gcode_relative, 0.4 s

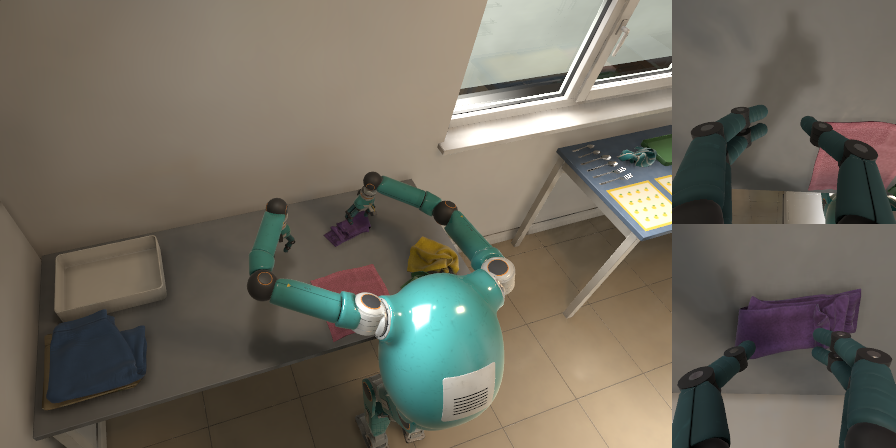R 627 27 87, 12 9 -99, -20 98 7, 63, tips 0 -41 146, 12 40 147, -12 40 147. L 501 402 149, 0 0 -100, 1 -100 0, 36, tips 0 27 145, 12 -26 146, -12 -26 147. Base. Camera -547 643 1567, 60 -26 -76, -33 -94 7

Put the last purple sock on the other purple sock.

T1 G91 G1 X9.8 Y-40.4 Z-1.6 A2.1 B2.3 C-2.0 S63.8
T2 G91 G1 X0.0 Y0.0 Z0.0 A0.0 B0.0 C0.0 S36.3
